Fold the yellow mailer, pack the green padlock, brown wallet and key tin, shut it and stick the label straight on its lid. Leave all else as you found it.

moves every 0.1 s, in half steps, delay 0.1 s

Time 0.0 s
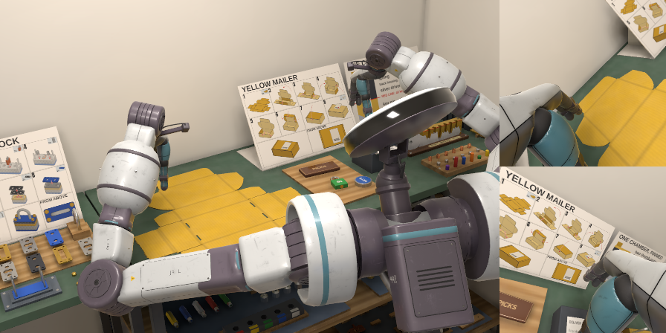C526 R583687716500600500484500599119t521486652i530630654m506630655e679689649 L427703651499600500516500401119t521513652i530370654m506370654e409721540

hold
R500494500e503490499 L500494500e499492497
R501478498e506468494 L501480498e498472492
R501458498e508446491 L501460498e497452489
R500444496502500501500e507432488 L501446498502500501500e497440489
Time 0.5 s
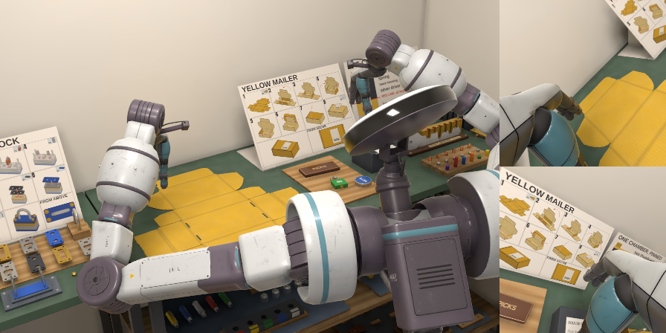C526 R583684716500600500484500599119t521486652i530630654m506630655e679687649 L427701651500600500516500401119t521513652i530370654m506370654e409719540

R499438497e504428489 L501438498e498438496
R500442500e503432490 L500440500e500444500
R501450503e502440492 L499448502e500448500
R501458503e502448492 L499458502e501454498
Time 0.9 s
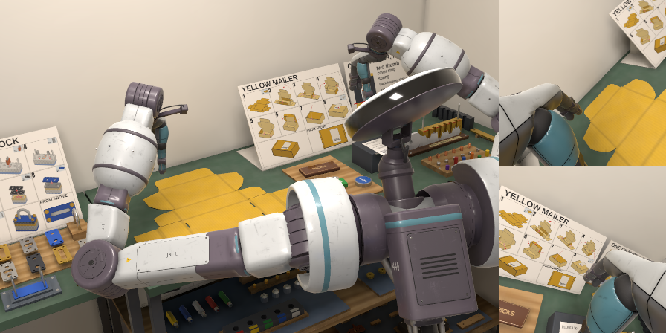C526 R583672716500600501484499599119t521486652i530630654m506630655e680673647 L427689651499600501516501401119t521513652i530370654m506370654e408707539

R502458501e502450492 L499458502e501456498
R500460500e502450492 L500460500e502456497
R500472500500500500500e505456491 L500472500e501458491
R499492502e503474495 L502490501498500499500e501476491
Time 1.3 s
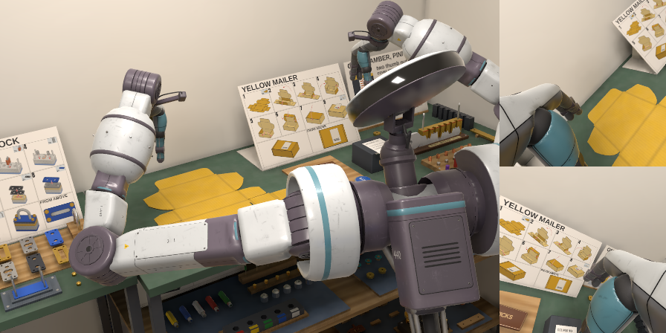C526 R583664716500600501484499599119t521486652i530630654m506630655e680662645 L427680651499600500516501401119t521513652i530370654m506370654e408697539

L501502503
hold
L499500502
R500496500500500500500
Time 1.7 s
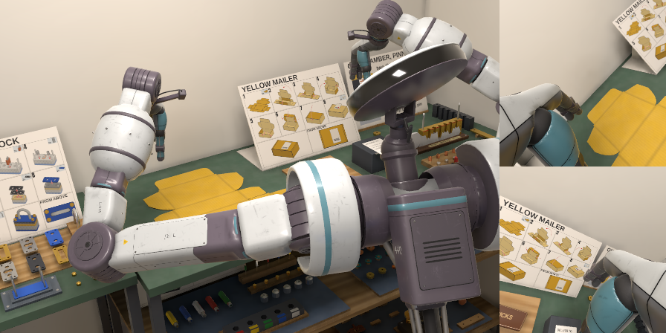C526 R583664716500600501484499599119t521486652i530630654m506630655e681659645 L427681651500600499516499401119t521513652i530370654m506370654e409694538

hold
B497501503
B487502512
B473504524
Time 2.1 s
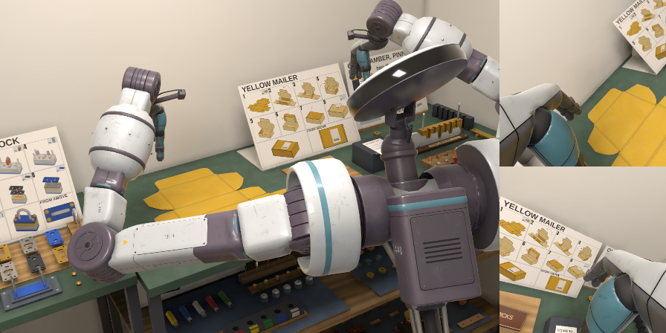C526 R582664716500600500483500599119t521486652i530630654m506630655e680659645 L427680650500600499516499401119t521513652i530370654m506370654e408694537

B458506537
B446508548
B438508556
B435508559
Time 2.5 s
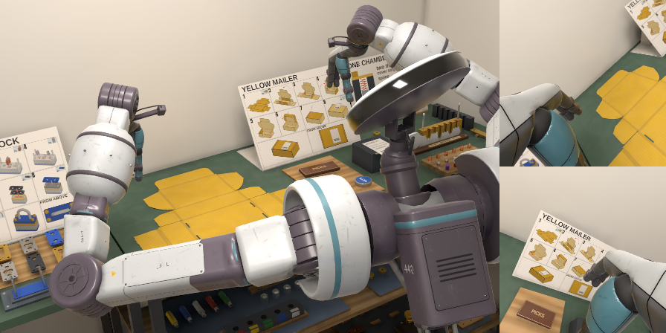C526 R560664698500600500473500596119t521486652i530630654m506630655e668659639 L413680615500600499527499404119t521513652i530370654m506370654e407694507

B435508558
B439507554
B447507547
B459505538
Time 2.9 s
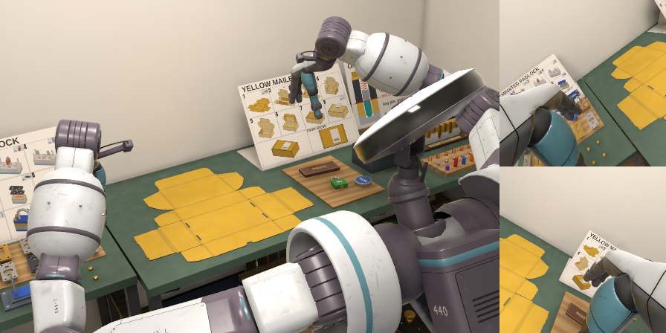C526 R532663666500600501458499591119t521486652i530630654m506630655e648659625 L400680562500600500542500409119t521513652i530370654m506370654e411694453

B473504526
B487502513
hold
hold
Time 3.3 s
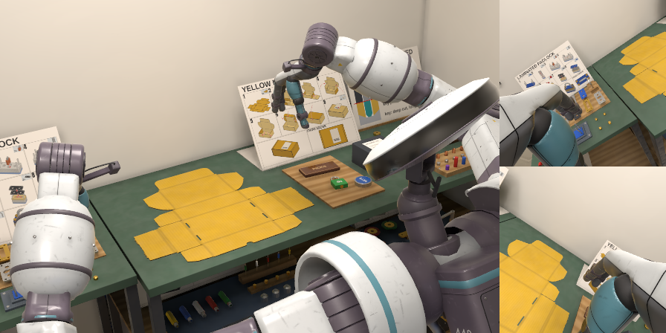C526 R523663652500600501452499588119t521486652i530630654m506630655e638659617 L397680539500600500547501412119t521514652i530370654m506370654e417694427

hold
hold
hold
hold
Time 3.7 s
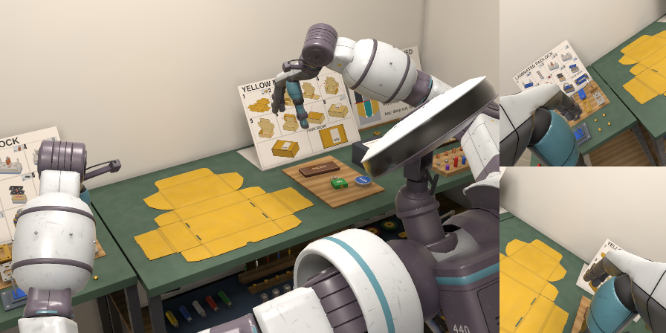C526 R523664654500600500453499588119t521486652i530630654m506630655e638659618 L397680541500600499547500412119t521514652i530370654m506370654e416694428

hold
hold
hold
hold
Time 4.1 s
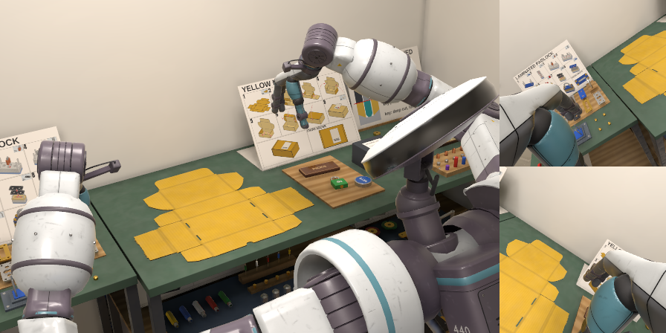C526 R523664654500600500452499588119t521486652i530630654m506630655e638659618 L397680541500600499547500412119t521514652i530370654m506370654e416694427

Lt504498501i500498499
Lt538475503i501488495m500491499
Lt569438489i504470484m500478495
Lt568405464i506462475m500459486
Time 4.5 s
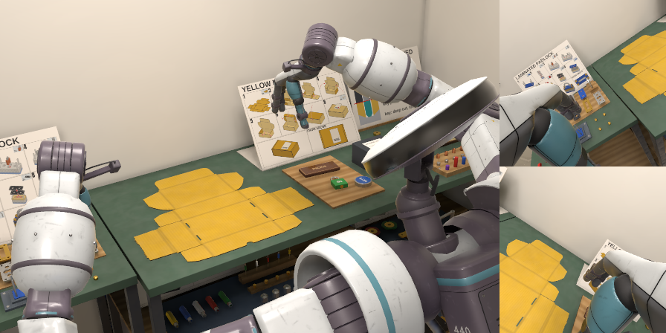C526 R523663653500600501452499588119t521486652i530630654m506630655e638659618 L397680541500600500547500412117t544502655i530363651m506365654e416694427

Lt526392444i506466472m501453475
Lt485415449i504481482m501465477
Lt472452471i502492491m500484486
Lt486484490i501497496m500494494
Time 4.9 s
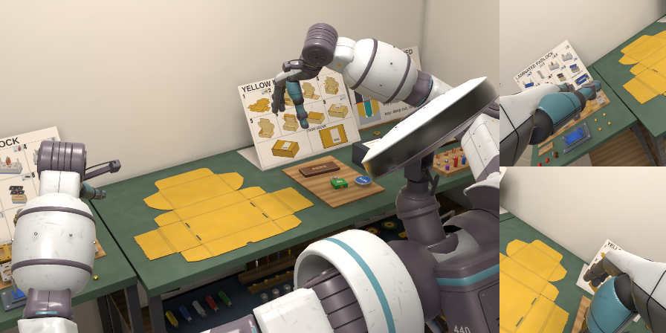C526 R523663653500600501452499588119t521486652i530630654m506630655e638659618 L397680541500600500547500412043t587383597i537324622m506314629e416694428

Lt491494498
Rt504502501i500502499
Rt538525503i501512495m500509499 Lt498499500
Rt569562489i504530484m500522495 Lt500499499
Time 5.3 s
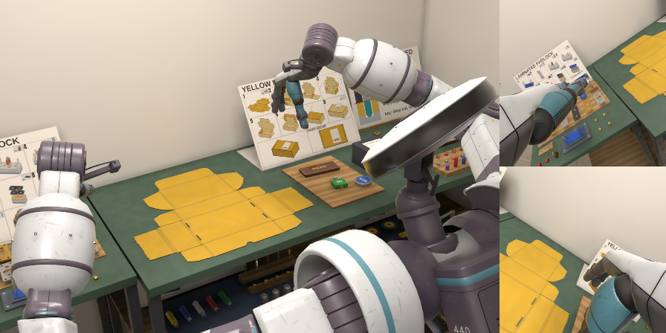C526 R523664653500600501452499588119t524488652i530630653m506630655e638659618 L397680541500600500547500412036t574373592i538323619m506310626e416694428

Rt568595464i506538475m500541486 Lt499499499
Rt526608444i506534472m501547475 Lt499500500
Rt485585449i504519481m501534477 Lt499500500
Rt472548471m500516486 Lt499500500
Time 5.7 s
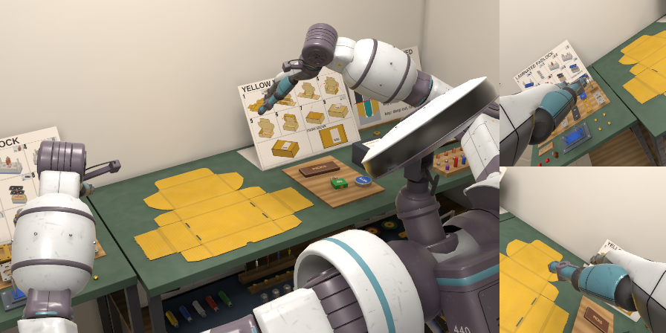C526 R523663653500600501453499588058t600596610i536670628m506679636e638659618 L397680541500600500547500412036t574372592i538323619m506310626e416694428

Rt483517491i501505494m500506494
Rt491505498
hold
Rt497502499i501504495 L495500501
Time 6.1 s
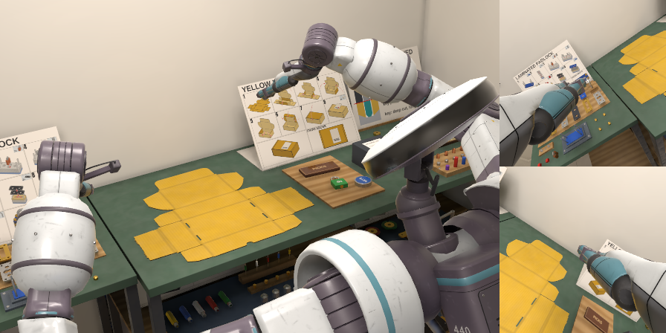C526 R523663653500600501453499588035t574627593i537674624m506689626e638659618 L397680541500600500547500412036t573372592i538323619m506310626e416694428

L485498503500502500500
L473496507502504501500e500512521
Ri500504495 L460494509502504501500e500520532
L451494513502506501500e499522541
